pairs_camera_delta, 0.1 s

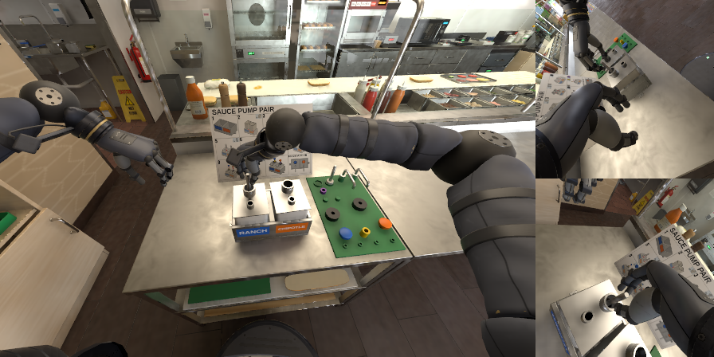R -55 -4 509, -3 70 72, -66 -55 51, 21, tips 15 29 124, 24 66 126, 6 65 125, -10 41 59, -21 40 53. L -300 4 464, 0 72 70, -100 3 -3, 44, tips 15 -17 124, 23 -76 126, 6 -77 125, -10 -40 66, -21 -39 59. Base. Camera 562, 0 -71 -71

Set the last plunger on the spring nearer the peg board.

R: position x=+1 y=-10 z=-10 rotation rx=+0.0 ry=+0.0 rz=+0.0 grip=+1 thumb thumb_x=+0 thumb_y=+0 thumb_z=+0 index index_x=+0 index_y=+0 index_z=+0 middle middle_x=+0 middle_y=+1 middle_z=+0 ring ring_x=+0 ring_y=+0 ring_z=+6 little little_x=+0 little_y=+1 little_z=+4 | L: position x=+0 y=+0 z=+0 grip=-1 thumb thumb_x=+0 thumb_y=+1 thumb_z=+0 index index_x=+0 index_y=+0 index_z=+0 middle middle_x=+0 middle_y=+0 middle_z=+0 ring ring_x=+0 ring_y=+0 ring_z=+0 little little_x=+0 little_y=-1 little_z=-1 | base forward=+0 left=+0 turn_left=+0.0
